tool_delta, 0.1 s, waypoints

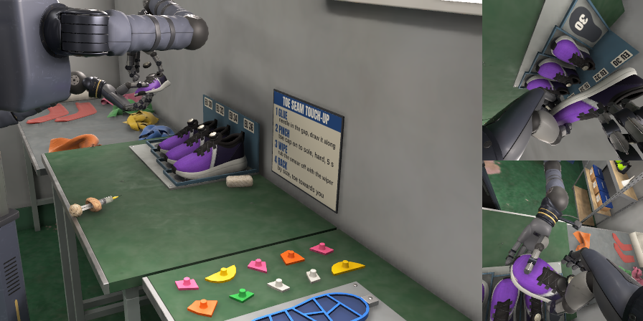R -307 348 1803, 33 94 -6, -93 34 16, 81, tips 15 -1 124, 21 95 126, 4 95 126, -12 95 122, -28 96 107. L -298 391 1730, 93 -36 5, -36 -93 6, 17, tips 16 -32 123, 22 -65 125, 4 -63 125, -12 -60 121, -28 -62 109. Base. Camera 1504, 0 34 94, 100 0 0

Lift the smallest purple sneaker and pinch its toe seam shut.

R501501449501500500501t500499500i500501500m500501500r500499500l500500500 L499500500500500500486t497475490i499518493m501512494r500502499l500499500 B500500500
